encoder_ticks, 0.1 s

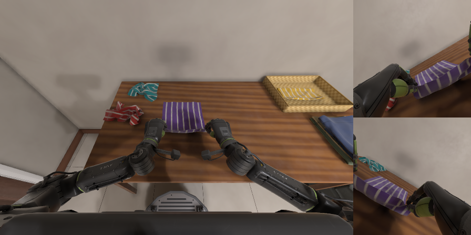R joints 6 48 -45 135 -23 -58 74, 422 -148 854, 53 17 -83, 84 2 54, 0, tips 16 41 125, 23 51 126, 3 48 126, -13 47 121, -27 49 109. L joints 23 35 -66 130 -29 -75 77, 423 58 856, 54 -17 -83, -84 1 -54, 0, tips 15 -42 126, 22 -53 126, 4 -48 126, -12 -47 122, -28 -49 109. Torso joints 393. Base. Head 0 52. Camera 96 -1 1355, 62 0 -79, 0 -100 0
2117,2595,1536,3580,1790,1392,2888,0,16,41,125,23,51,126,3,48,126,-13,47,121,-27,49,109,2309,2441,1292,3530,1715,1196,2924,0,15,-42,126,22,-53,126,4,-48,126,-12,-47,122,-28,-49,109,393,0,0,2048,2048,2639

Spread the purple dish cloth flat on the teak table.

2045,2594,1535,3571,1701,1425,2929,0,17,61,117,20,40,121,4,42,123,-13,47,121,-27,49,109,2258,2447,1268,3521,1640,1212,2957,0,17,-65,117,20,-38,121,5,-42,123,-12,-47,122,-28,-49,109,393,0,0,2048,2049,2638
